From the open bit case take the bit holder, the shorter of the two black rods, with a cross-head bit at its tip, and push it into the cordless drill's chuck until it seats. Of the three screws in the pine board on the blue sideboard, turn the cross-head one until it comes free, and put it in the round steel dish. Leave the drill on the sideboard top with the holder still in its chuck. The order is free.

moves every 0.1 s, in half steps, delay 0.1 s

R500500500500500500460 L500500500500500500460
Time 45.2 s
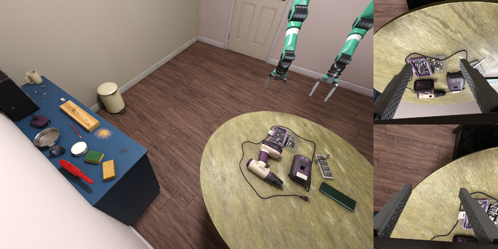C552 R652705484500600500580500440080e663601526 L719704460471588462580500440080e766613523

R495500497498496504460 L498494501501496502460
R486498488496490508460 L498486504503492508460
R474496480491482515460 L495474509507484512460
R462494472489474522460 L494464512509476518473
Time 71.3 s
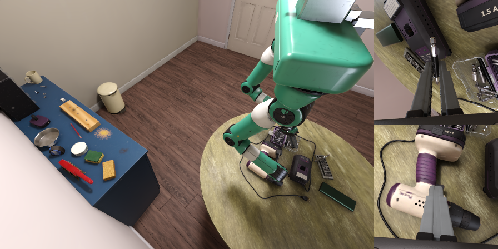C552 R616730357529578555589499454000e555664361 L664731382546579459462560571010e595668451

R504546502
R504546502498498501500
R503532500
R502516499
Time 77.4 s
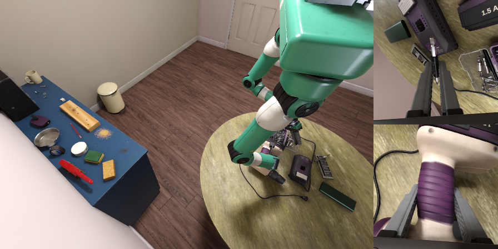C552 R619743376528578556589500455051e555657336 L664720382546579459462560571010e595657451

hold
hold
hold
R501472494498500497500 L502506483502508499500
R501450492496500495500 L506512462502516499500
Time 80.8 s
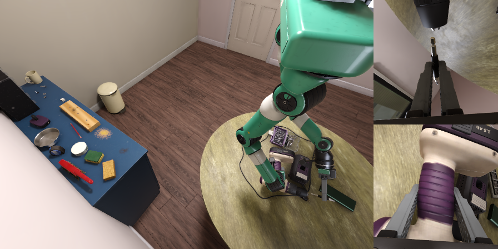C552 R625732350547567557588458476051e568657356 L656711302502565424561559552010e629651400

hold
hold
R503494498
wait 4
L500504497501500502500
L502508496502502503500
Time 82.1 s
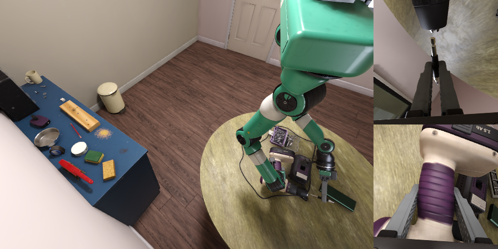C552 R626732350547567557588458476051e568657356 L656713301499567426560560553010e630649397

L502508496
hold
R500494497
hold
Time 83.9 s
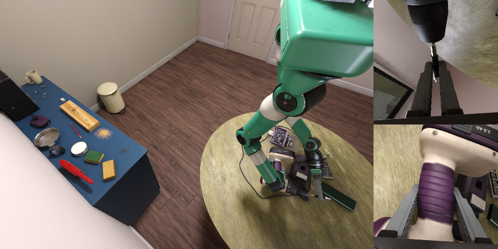C552 R626732350547567557588458477051e568658356 L654714304513558420559560553010e624654405

L499504496510510510500
L499506493513514513500
L497508492514516514500
L497508492514514512500
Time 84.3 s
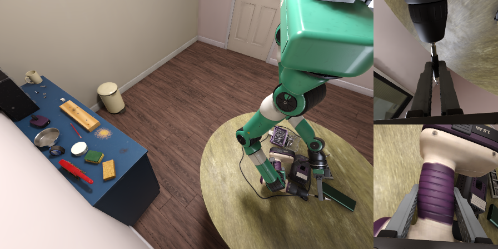C552 R626732350547567557588458477051e568657356 L654714303506563422559561553010e626652403

L498506494513512510500
L496504495508508507500
L497504500
hold
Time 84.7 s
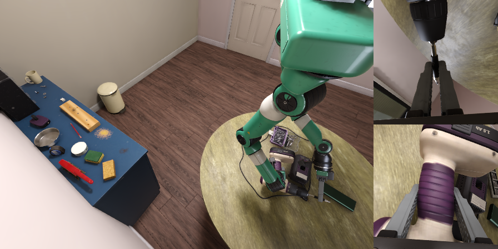C552 R626732350547567557588458476051e568658356 L654716302497568427559560554010e630649397

hold
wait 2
L496500501
L494502502
L491504505
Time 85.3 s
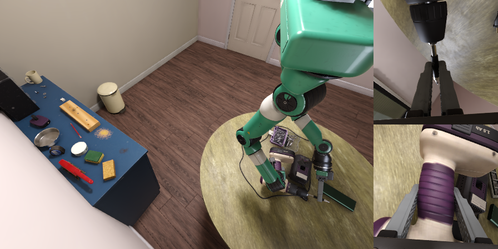C552 R626732350547567557588458476051e568658356 L653716303497568427559561553010e630649397

L491504505
L491504507
L489504506
L489504506
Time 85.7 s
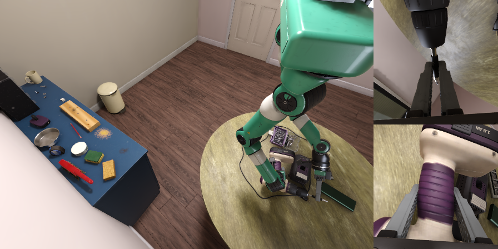C552 R626732350547567557588458476051e568658356 L652717303497568427559561553010e629650399

L489504506
L489504506
L489504509
L489502506
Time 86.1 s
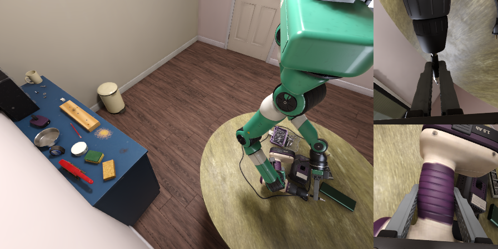C552 R626732350547567557588458476051e568657356 L650717305497568427559561553010e628651400

L491504507
L491504507
L491504507
L489504506
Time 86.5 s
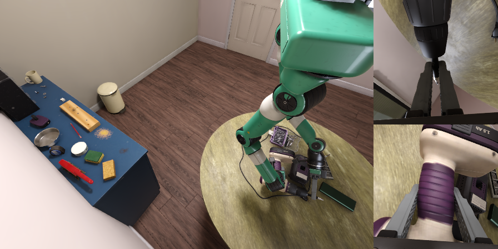C552 R625732351548567557588458476051e568657356 L649718305497568426559561553010e627652402

hold
hold
hold
L497504505503502500521
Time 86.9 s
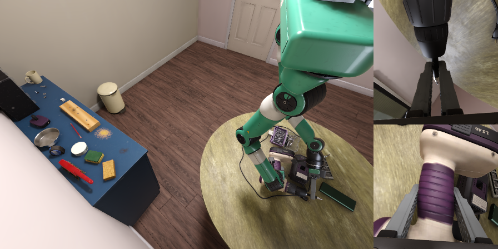C552 R625732351548567557587458475051e568657357 L648718306498567426559561553010e626652402

hold
hold
hold
hold
hold
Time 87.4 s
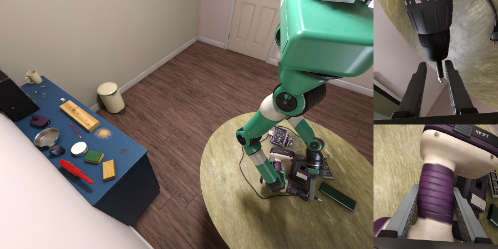C552 R626732350547567557588458476050e568658356 L647718306497568427559560553031e626652403

R499494498499500498490
R500492497499500498490
R500494497500500497490 L500498500
R500494500 L503488510
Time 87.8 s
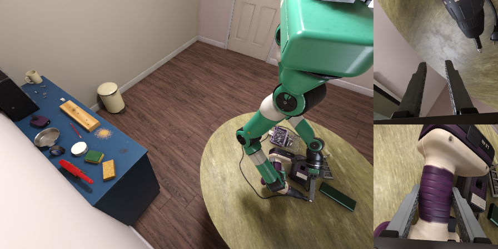C552 R626732350547567557588458476049e568657356 L647718306497568427559560553031e626652403

R499496498500500500490 L508476519
R500494500500500500490 L517464525
R500494500500500500490 L523458523
L525460516
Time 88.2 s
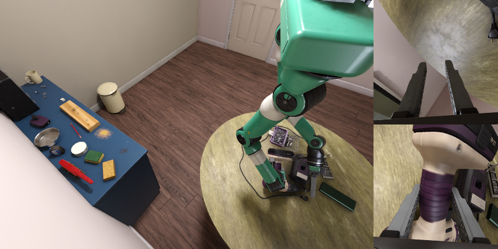C552 R626732350548567557587458477047e568657356 L648715309497568427559560554031e625654406

L526466510
L519476505
hold
L503496500
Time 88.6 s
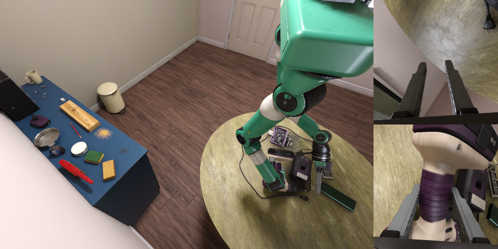C552 R626732350548567557587458476047e568657356 L652709311497568427559560553031e626655408

hold
hold
L525502508499496496500
L551504519500492487500
L586506537501486479500
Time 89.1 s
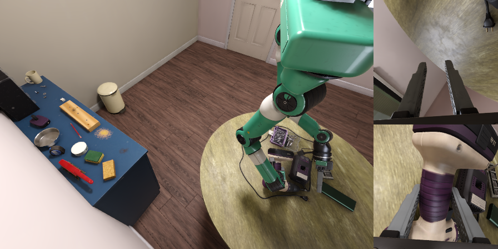C552 R626732350548567557587458476047e568657356 L653709312497568427559560554031e626655409

L608508549502484470500
L621508562504482466500
R499494498 L626508571504480463500
R490488503504502502500 L625504577506480462500
